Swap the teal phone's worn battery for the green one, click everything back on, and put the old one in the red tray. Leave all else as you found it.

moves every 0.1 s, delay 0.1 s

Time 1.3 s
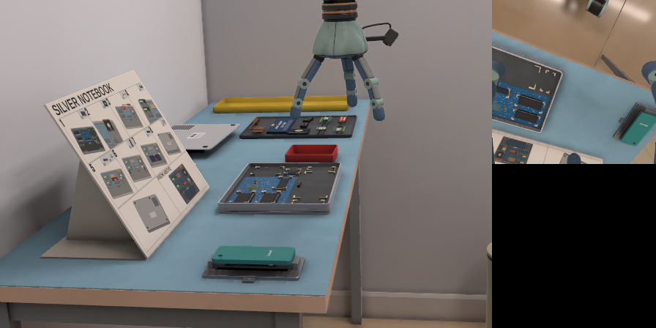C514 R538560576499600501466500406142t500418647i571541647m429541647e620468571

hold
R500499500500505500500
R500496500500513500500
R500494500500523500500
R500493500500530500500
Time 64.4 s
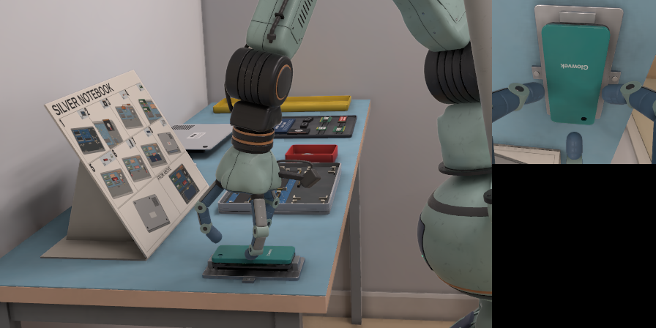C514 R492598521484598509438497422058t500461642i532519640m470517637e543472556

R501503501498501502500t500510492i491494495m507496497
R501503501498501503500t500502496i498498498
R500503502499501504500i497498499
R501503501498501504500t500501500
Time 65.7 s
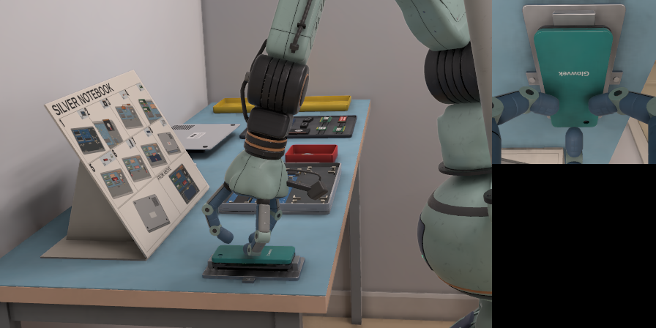C514 R493601522474597505436487424033t500475633i521512632m479512632e545471557

R500507500
R500506501
R500506501i500500501
R500507500
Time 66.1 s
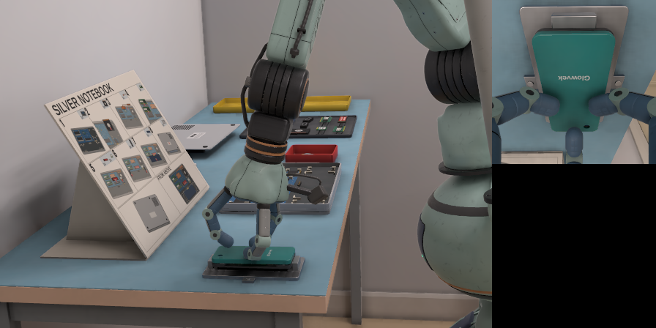C514 R493603522474597505436487424032t500476632i521512632m479512632e543472556

R499508500
R499509500i501499501m501499500
hold
hold
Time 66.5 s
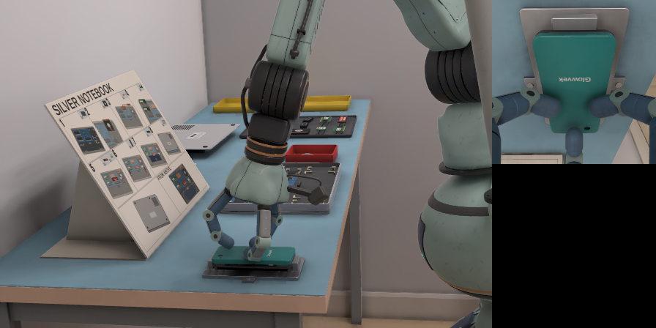C514 R493603522475597504436487424031t500477630i520513631m479512632e543472556

Ri501499502
hold
R499506500t500499502i500498501m501500499
R499497500t500501501i497497500m504498498
R499486500501500500500t500502501i496496499m505497497
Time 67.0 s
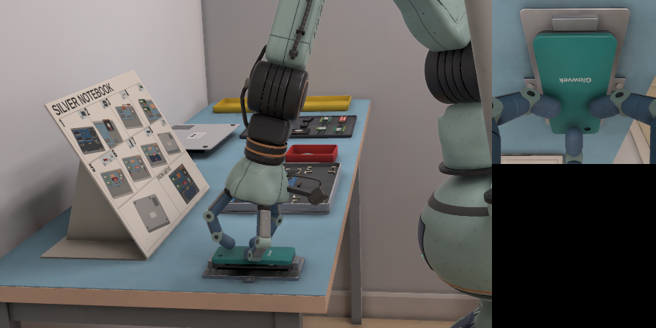C514 R493603522475597504436487424030t500477630i520513630m481511632e543472556

R502476500500500497500t500494507i504501506m496502505
R506470499499500493500t500475514i520511513m479512513
R512464497498500488500t500461514i534520515m464521515
R518461496497500484500t500467508i528516509m469518510
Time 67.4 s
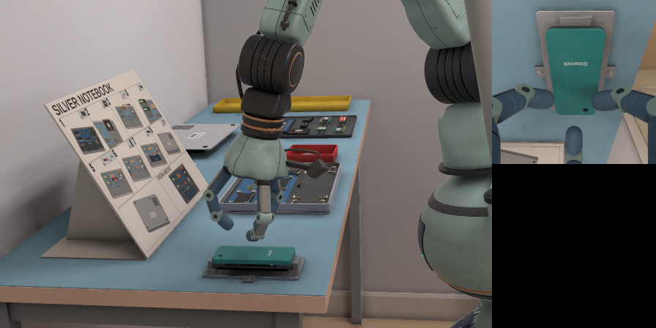C514 R495592521482598504435491424053t500463642i530517640m471517640e548468560

R519466495497500486500t500482502i519511503m480511503
R515476496498500490500
R508488497499500494500i504503501
R502497499t500499499
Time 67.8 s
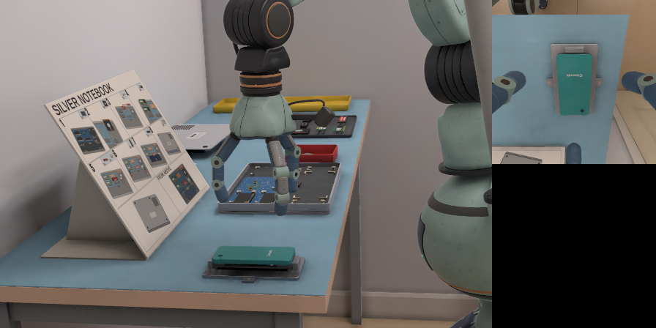C514 R502580520499600500434500424108t500438647i554531646m446531646e554464565

Rt500499500
hold
hold
hold
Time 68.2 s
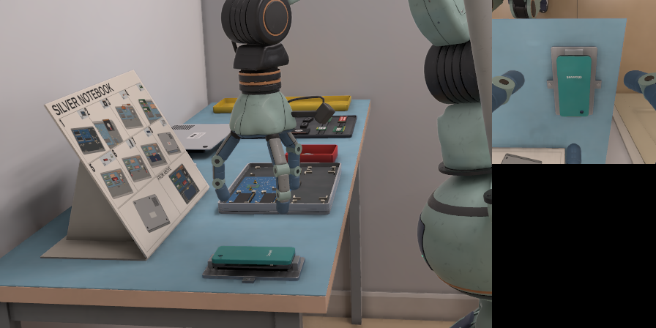C514 R503580519500600500434500425111t500436646i555532647m445531646e554464565

hold
hold
hold
hold
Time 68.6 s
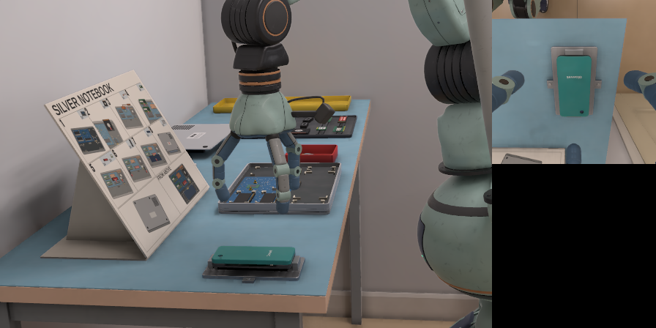C514 R503580519500600500434500425111t500436647i555532647m445531646e554464565

done
